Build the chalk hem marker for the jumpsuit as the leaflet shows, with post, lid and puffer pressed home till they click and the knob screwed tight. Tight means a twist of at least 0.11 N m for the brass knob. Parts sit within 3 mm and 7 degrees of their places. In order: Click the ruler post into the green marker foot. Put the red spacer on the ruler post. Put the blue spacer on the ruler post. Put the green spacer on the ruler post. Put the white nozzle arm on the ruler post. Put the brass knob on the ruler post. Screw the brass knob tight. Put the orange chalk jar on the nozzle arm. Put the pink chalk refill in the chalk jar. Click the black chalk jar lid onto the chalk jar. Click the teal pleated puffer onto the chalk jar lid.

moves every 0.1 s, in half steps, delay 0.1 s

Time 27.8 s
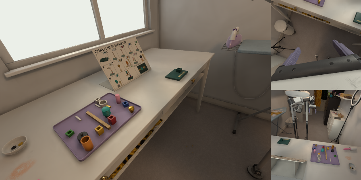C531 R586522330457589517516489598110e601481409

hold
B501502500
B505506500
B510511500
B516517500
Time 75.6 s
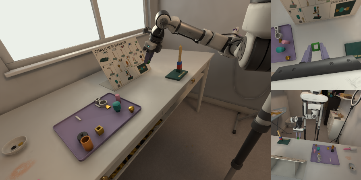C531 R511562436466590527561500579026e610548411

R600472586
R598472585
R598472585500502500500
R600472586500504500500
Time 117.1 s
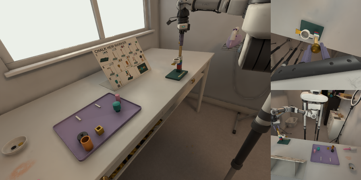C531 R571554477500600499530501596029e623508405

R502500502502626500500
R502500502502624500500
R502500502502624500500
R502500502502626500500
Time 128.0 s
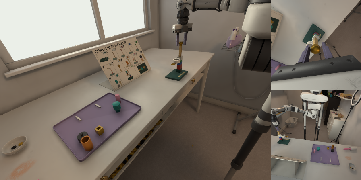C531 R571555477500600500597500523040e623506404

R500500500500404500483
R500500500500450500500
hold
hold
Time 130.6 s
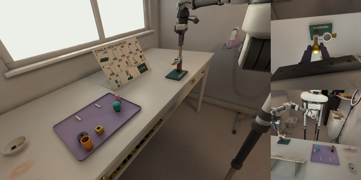C531 R571555477500600500445500416029e621495402

hold
hold
R500500502500504500513
hold
hold
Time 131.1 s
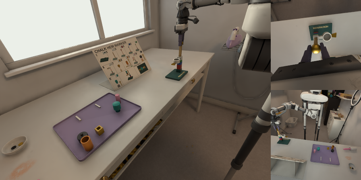C531 R571555477500600500444500417028e620495402

hold
R500496500
R500474500500500500500
R493452493500494500500
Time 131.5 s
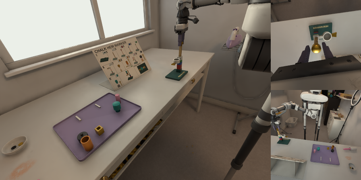C531 R571554477500600500443500418041e620495402

R466456463502474502500e510484485
R438478431501450504503e522502487
R423502409501434506500e528516490
R414514402501428506504e521516493
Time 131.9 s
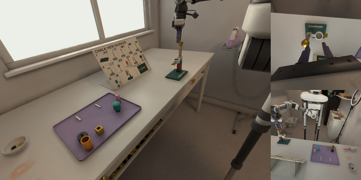C531 R562547467498600501465500406042e622493400

R411520397501426506500e512516498
R409520397503426506500e505518505
R411520397503426506500
R411522397505424509500
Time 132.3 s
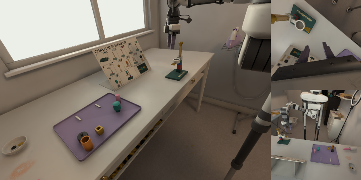C531 R544551446493600501517502401045e625496399

R409522397505424509503
R411522397507426507500
R409520397507426507500
R410522399509426507500e449522536
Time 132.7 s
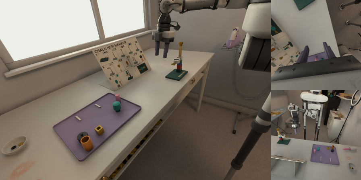C531 R525556425488599501565508425048e621500404

R410522399509426507500e438522538
R411522397511428508500e428522539
R411522397511428508503
R412524400513428506500
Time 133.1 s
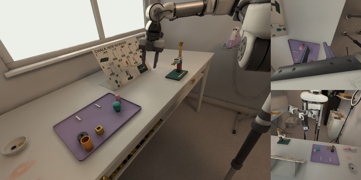C531 R507560403483599500594516470048e608504411

R412524400513428506500
R412524400515426508500
R410526399515426508500
R410526399517428508500
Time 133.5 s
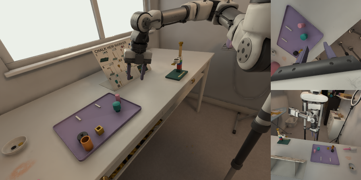C531 R488565382478598500595521524051e587506417

R413526398517430506500
R412524400517430506500
R412524400519428509500
R412526400521428509500
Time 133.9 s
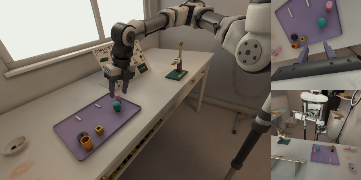C531 R470571361474597500569519570051e559507417

R412526400521430507500
R412526400521430507500
R416530406521434507500
R424534417519442507500
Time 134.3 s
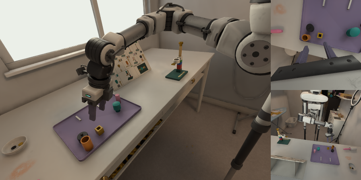C531 R452576340469595500524508597051e533508407

R447542447513462506500
R473546476506482503500
R490532497
R498514502
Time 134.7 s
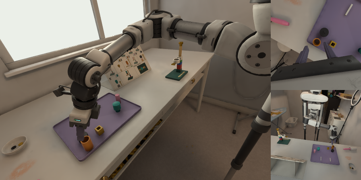C531 R442585330467594500500500600051e518512398

hold
hold
R500500502
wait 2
R492524501
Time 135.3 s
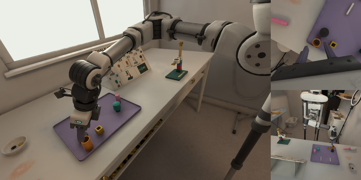C531 R442586330467594500500500600051e518513398

R484546502
R484556502
R490550501
R498536500
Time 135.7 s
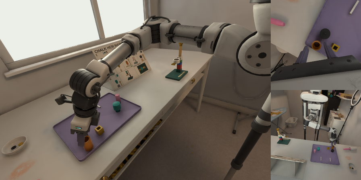C531 R439593331467594500500500600051e516517397

R500522500
R500510500
R500504500
hold
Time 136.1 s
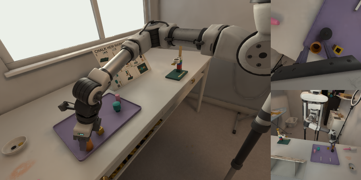C531 R439599331467594500500500600051e515521397

R500500500500500500479
hold
hold
hold
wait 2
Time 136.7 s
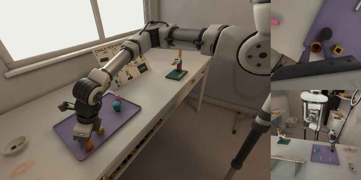C531 R439599331467594500500500600034e515521397

hold
R500500500500500500496
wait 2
R500472500
R505446505500502500500
R525436527500510498500
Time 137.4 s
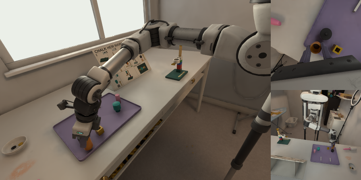C531 R439595331466594500500500600034e515520397

R549444555499518496500
R572458580499526494500
R586470594499532494500
R590476599499536494500
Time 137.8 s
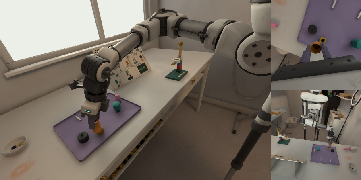C531 R451585343469595504515501599034e526512404

R592480601499536494500
R592478601499536494500
R594478601499536494500
R593478603501536494500
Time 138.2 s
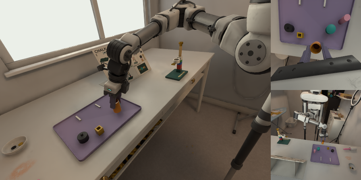C531 R470580364475596510540501592034e549506414

R593480603501536494500
R592480601503536496500
R592480601503536496500
R592482601503536496500
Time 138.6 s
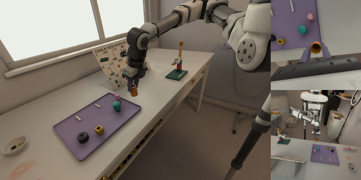C531 R489576385481597517562499578034e575502417

R592482601504534499500
R592482601504534499500e613494472
R594482601504536499500
R594484601504536501500
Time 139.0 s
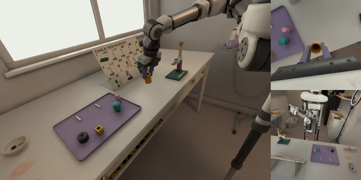C531 R508572406487596523580497560034e600499413

R592484601506536501500
R592484601508536501500
R592484601508534501500
R593486603508534503500
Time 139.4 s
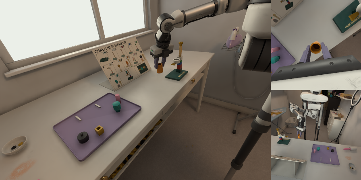C531 R528568427493595530593495537034e618498404

R592486601508534503500
R588488596508532503500
R581492587506526501500
R564500569504516501500
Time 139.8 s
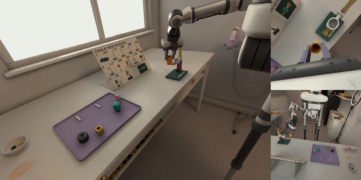C531 R546566448498594535599497515034e630499397

R544506548
R523508525
R509504509
hold
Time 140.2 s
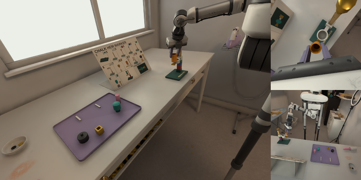C531 R554567457500593536599497510034e634501394

hold
hold
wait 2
R512498518
R525498538
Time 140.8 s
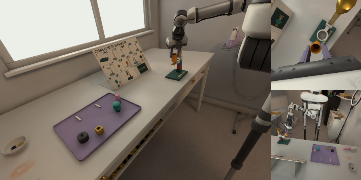C531 R555567457500593536599496510034e634501394

R532500547
R529500542
R519506527502500500500
R509512511
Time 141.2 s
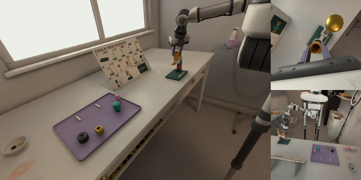C531 R561567466500593536599497510034e634502394

R504516503
R502516502
R500510500
hold
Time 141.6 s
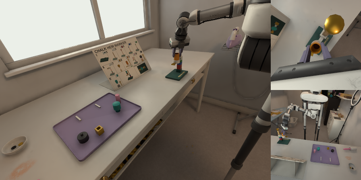C531 R561570467499593537599497510034e635504394

hold
hold
R500506500
R500510502
R500514502
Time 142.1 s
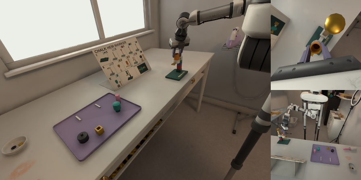C531 R561570467500593537599497510034e635504395

R500512500
R500508500
hold
hold
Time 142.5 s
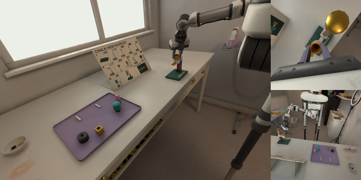C531 R561572467500593537599496510034e635505395

R500506500498500500513
hold
hold
hold
R501484494
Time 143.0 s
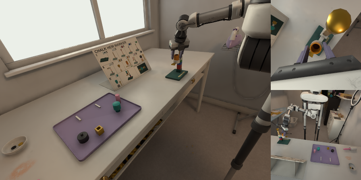C531 R561573467500593537599496510047e635505395

R498460482
R476452465500494500500
R441466444496484499500
R408486431494476499497
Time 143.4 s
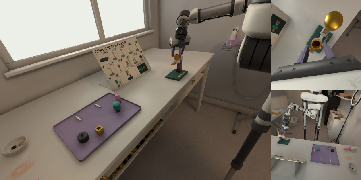C531 R560566463499593537599496512047e635502393

R389502425494470499500
R381510422496468499500
R379512422496468499500
R379512422496468501500
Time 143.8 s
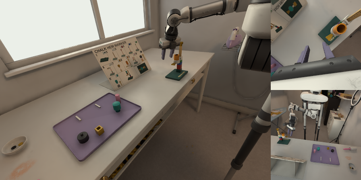C531 R538566448493594533595496531044e627500400

R381514422496468501500
R381516422496468501497
R381518422498468502500
R381520422498468502500
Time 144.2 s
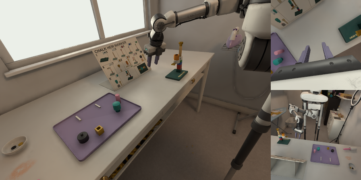C531 R513568431486595528585498552041e610501409

R381520422500468502500
R381520422499468504500
R381522422499468504500
R385524424499468504500
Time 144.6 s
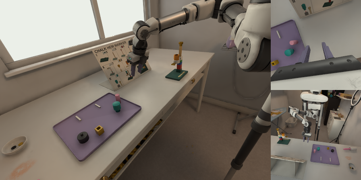C531 R488573415479595523571499570041e588503417

R389528427501470504500
R413536444501476504500
R448546469502486502500
R477542491500494502500
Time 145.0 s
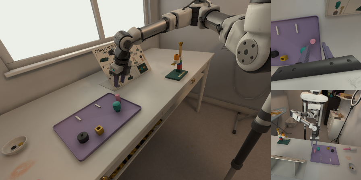C531 R466579400473594518555500584041e566508418

R492524499
hold
hold
hold
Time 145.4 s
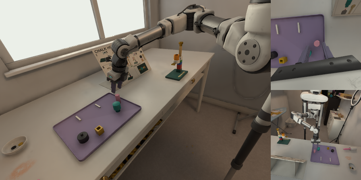C531 R463585399471594517552500585041e563512418

hold
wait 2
R496518503
R489536507
R487546506
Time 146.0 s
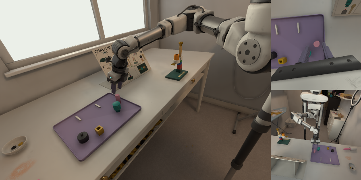C531 R462587400471594517552500585041e563512418

R492544503
R496530501
R500518500
hold
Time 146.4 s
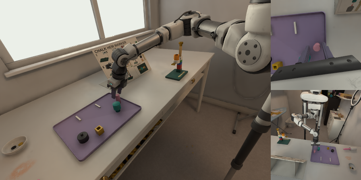C531 R461595400471594517552500585041e560517419

R500502500
hold
R500500500500500500482
hold
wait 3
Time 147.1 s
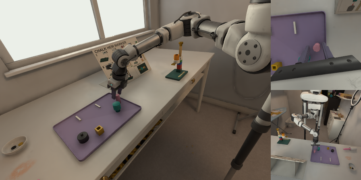C531 R461595400471594517552500585041e560518419

hold
R500500500500500500497
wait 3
R500472500
R506446503
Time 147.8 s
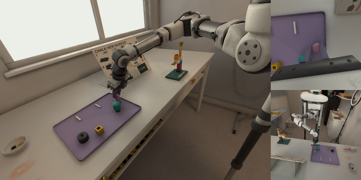C531 R461595400471594517552500585024e560518419

R528430518500506498500
R556432536500512498500
R583438555500518498500
R601448564500522498500
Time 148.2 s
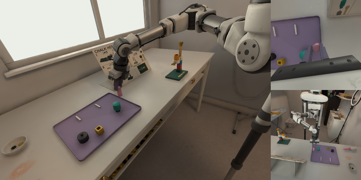C531 R466583404473594519556500583024e567510419

R608452569500524498500
R610454569500524498500
R612456569500524498500
R610458571500526498500
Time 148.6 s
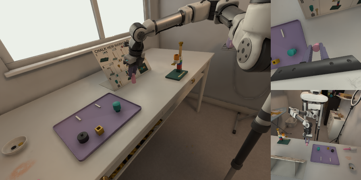C531 R488572418477595523569499573024e590503416

R610460571500526498500
R612460571503524496500
R612462571502524498500e586492457
R612462571502524498500
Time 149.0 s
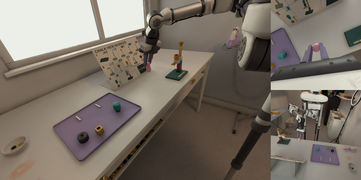C531 R512563432483595527581498559024e611499409

R612466571502524498500
R612466571504524501500
R608470567504522501500
R601476562502518500500
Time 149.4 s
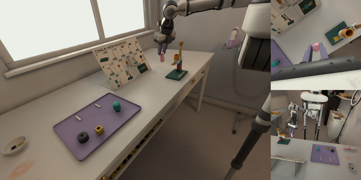C531 R535556447488594532590497544024e627498399

R578492549502510498500
R554506535
R528508520500502500500
R513504508
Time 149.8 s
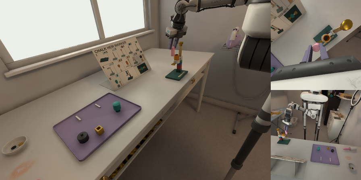C531 R552553458491594534593496537024e635499393

hold
R500500500
hold
hold
hold
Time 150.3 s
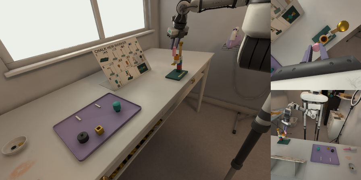C531 R553554459491594534593497536024e635499392

R500502500502500500500
R500506500504500501500
R500508498
R500506498
hold
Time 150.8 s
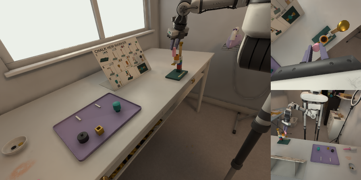C531 R553555459490593535593496536024e636500392

hold
hold
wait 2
R514500516
R526500532
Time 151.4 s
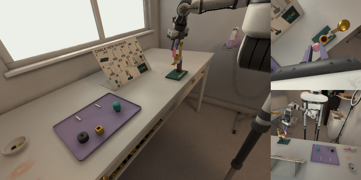C531 R554555459490593535593496536024e636500392

R533502539
R530504534
R517508522
R507512509
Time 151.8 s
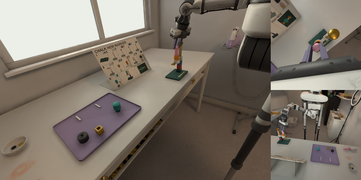C531 R560556466490593535593496536024e637502392

R502518502500500500500
R502522500
hold
hold
